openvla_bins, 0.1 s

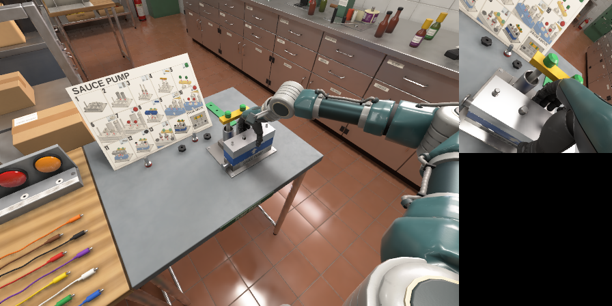R 71 -58 723, 0 67 74, -59 -60 54, 66, tips 15 6 125, 21 87 126, 4 87 125, -12 88 122, -28 89 109. Base. Head -23 49. Camera 1468, 0 -66 -75

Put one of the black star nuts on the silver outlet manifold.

128 127 126 128 128 128 173 128 128 128 128 128 128 128 128 128 128 128 128 128 128 128 128 128 128 128 128
